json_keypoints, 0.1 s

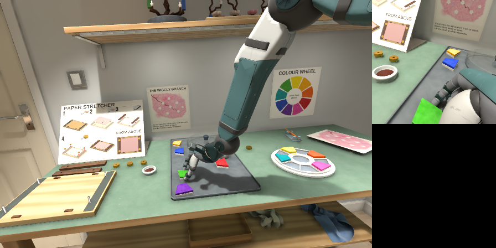R 694 122 23, 26 48 -84, 88 -47 0, 27, tips 15 17 124, 15 74 125, 7 43 71. Base. Camera 212 423 406, 79 -53 -31, -57 -82 -6
{"arm": {"points": [662.7, 64.5, 122.8, 673.4, 133.4, 22.4, 714.8, 111.3, 22.6], "thumb": [15.1, 16.9, 124.2], "index": [14.7, 74.1, 125.2], "middle": [6.5, 43.5, 71.4]}, "base": [0.0, 0.0, 0.000]}

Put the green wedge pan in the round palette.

{"arm": {"points": [677.9, 77.0, 132.6, 680.5, 128.6, 23.0, 710.7, 117.5, 23.3], "thumb": [15.2, 21.2, 123.7], "index": [15.0, 68.7, 124.5], "middle": [6.5, 43.5, 68.4]}, "base": [-0.1, 0.0, 0.000]}
